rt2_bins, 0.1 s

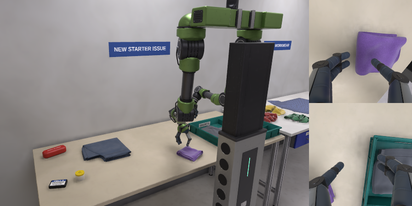R 560 -213 162, 14 0 -99, 18 -98 2, 79, tips 0 -49 146, 12 47 147, -12 47 147. L 354 20 70, -7 -2 -100, -96 -28 7, 50, tips 0 34 145, 12 -33 147, -12 -33 147. Base. Camera -831 976 815, 82 -49 -28, -51 -86 0

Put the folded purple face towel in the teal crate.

0 128 128 128 128 128 128 95 128 128 128 128 128 128 128 128 128 126 128 124 126 133 128 149 128 130 128 128 127 128 128 127 128 128 128 128
